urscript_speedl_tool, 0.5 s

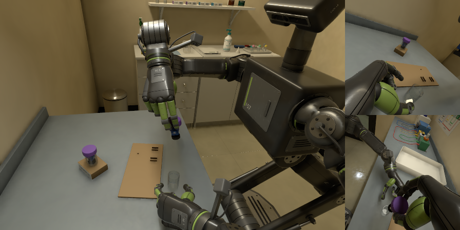R 14 280 429, 24 97 0, -8 2 -100, 33, tips 15 23 124, 24 70 125, 7 71 125, -10 42 56, -22 41 52. L 24 455 355, 2 45 89, 100 0 -2, 35, tips 15 -12 125, 15 -81 126, 7 -43 74, -10 -40 66, -21 -39 59. Base. Camera 1272, 2 53 85, 100 -5 0

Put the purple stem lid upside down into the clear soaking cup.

speedl(in_tool([-0.005, 0.024, 0.069, 0.18, -0.33, -1.21]), a=5) # right
rq_move(208) # right
set_thumb([0.000, 0.000, 0.000]) # right
set_index([0.000, 0.000, 0.000]) # right
set_middle([0.000, 0.000, 0.000]) # right
set_ring([0.000, 0.000, 0.000]) # right
set_little([0.000, 0.000, 0.000]) # right
speedl(in_tool([-0.001, 0.000, 0.003, 0.00, -0.01, 0.00]), a=5) # left
rq_move(162) # left
set_thumb([0.000, 0.000, 0.000]) # left
set_index([0.000, 0.000, 0.000]) # left
set_middle([0.000, 0.000, 0.000]) # left
set_ring([0.000, 0.000, 0.000]) # left
set_little([0.000, 0.000, 0.000]) # left
set_base([0.000, 0.000, 0.000])
